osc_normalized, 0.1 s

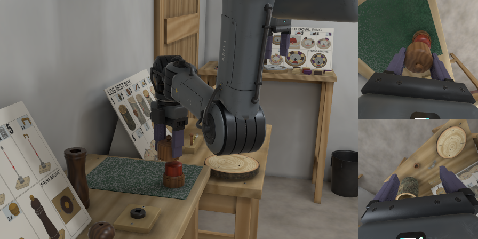R 408 -448 301, 0 0 -100, 0 100 0, 94. L 386 76 99, 0 0 -100, -100 9 0, 57. Base. Camera -390 854 487, 66 -70 -27, -72 -69 1

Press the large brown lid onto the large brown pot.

[0.000, 0.000, 0.000, 0.000, 0.000, 0.000, -1.00, -0.007, -0.009, -0.007, 0.000, 0.000, 0.000, 0.00, 0.000, 0.000, 0.000]
